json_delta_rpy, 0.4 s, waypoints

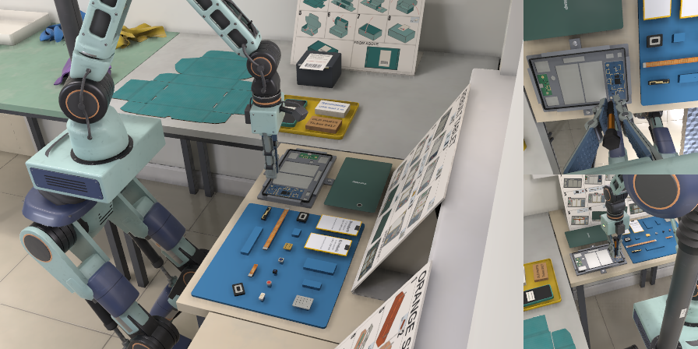R 417 121 844, -1 1 -100, 16 -99 -1, 11. Base. Camera 889 -959 1642, -35 75 -57, 93 37 -8

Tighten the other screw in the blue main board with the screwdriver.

{"arm": {"position": {"x": -3.2, "y": -4.0, "z": -6.0}, "rotation": {"roll": -0.5, "pitch": 0.4, "yaw": -51.9}, "grip": 0.04}, "base": {"forward": 0.0, "left": 0.3, "turn_left": 0.0}}
